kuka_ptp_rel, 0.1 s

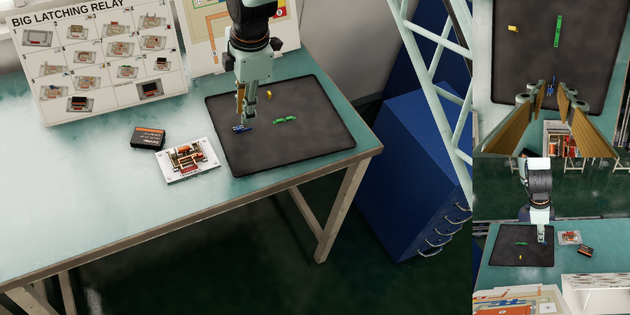R joints -3 53 95 0 32 97, 863 43 84, 0 0 -100, -100 8 0, 27. Torso joints 236. Camera 134 393 975, 54 -24 -81, -38 -92 2

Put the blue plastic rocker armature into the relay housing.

PTP_REL {A1 -0.25, A2 0.37, A3 -0.03, A4 0.02, A5 -0.37, A6 0.23}
